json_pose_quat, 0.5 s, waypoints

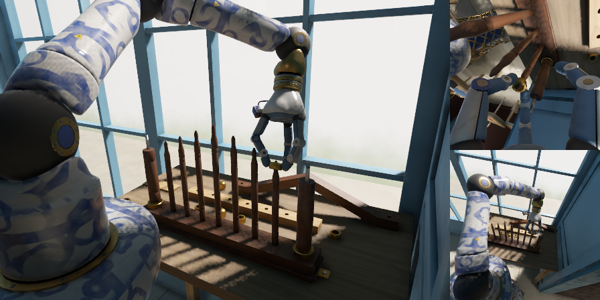R 435 -175 230, -44 -7 -90, 54 -82 -20, 56, tips 0 -23 146, 55 32 147, -19 11 147. Base. Camera -115 -400 473, 79 51 -34, 53 -85 -4
{"arm": {"position": [0.435, -0.175, 0.230], "rotation": [0.036, -0.927, -0.300, 0.224], "gripper": 0.056, "thumb": [0.000, -0.023, 0.146], "index": [0.055, 0.032, 0.147], "middle": [-0.019, 0.011, 0.147]}, "base": [0.000, 0.000, 0.000]}

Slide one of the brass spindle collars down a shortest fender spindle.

{"arm": {"position": [0.434, -0.175, 0.206], "rotation": [0.073, -0.872, -0.284, 0.392], "gripper": 0.041, "thumb": [0.000, -0.018, 0.144], "middle": [-0.015, 0.004, 0.144]}}
